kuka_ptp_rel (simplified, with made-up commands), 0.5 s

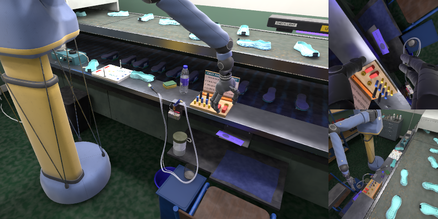R joints 88 116 -127 73 -41 9 -75, 96 -1104 902, 13 -14 -98, -60 77 -19, 92, tips 0 -58 177, 15 56 178, -15 57 178. Torso joints 914. Base. Camera -1010 -1080 1562, 80 24 -55, 30 -95 1

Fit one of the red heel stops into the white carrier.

PTP_REL {A1 -9.70, A2 -4.44, A3 3.06, A4 0.39, A5 2.87, A6 3.43, A7 -5.53}
GRIP(92.0)
